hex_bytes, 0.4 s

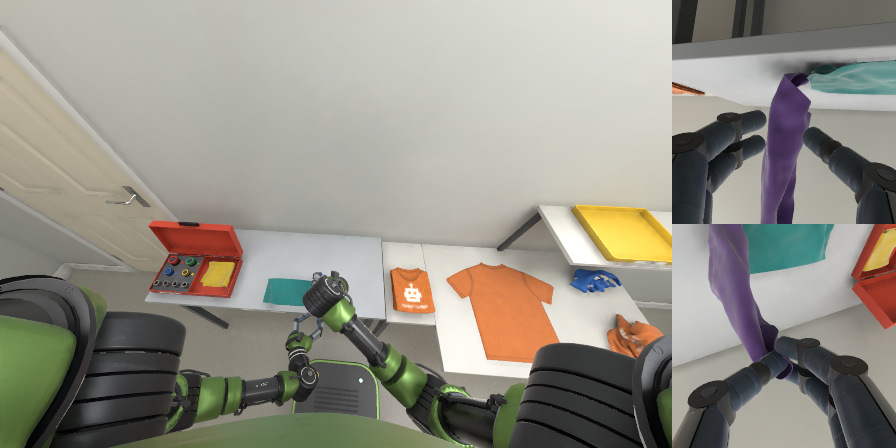R -53 744 310, -38 75 55, -91 -40 -9, 0, tips 0 -5 145, 12 2 147, -12 2 147. L -92 943 223, 33 47 82, -93 -1 37, 30, tips 0 24 145, 12 -23 146, -12 -23 147. Base. Camera 1036, 0 81 59, 100 0 0

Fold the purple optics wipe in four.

7F581480F82D8BA577FFF800800800800800800800800800800800800800800800C3B800800800800800800800800800800800800
